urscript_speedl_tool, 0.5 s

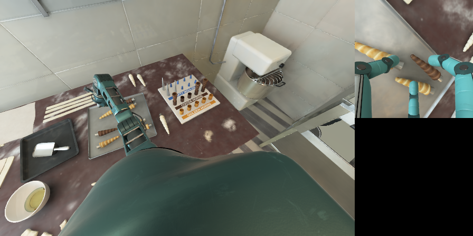R -417 603 472, -10 90 42, 82 -17 55, 59, tips 0 -38 152, 33 19 152, -33 19 152. Base. Camera 1472, 0 86 50, 100 0 0

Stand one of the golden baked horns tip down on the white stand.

speedl(in_tool([-0.013, -0.073, -0.005, 0.32, -0.26, 0.56]), a=5)
rq_move(153)
set_thumb([0.000, 0.000, 0.000])
set_index([0.000, 0.000, 0.000])
set_middle([0.000, 0.000, 0.000])
set_base([0.000, 0.000, 0.000])
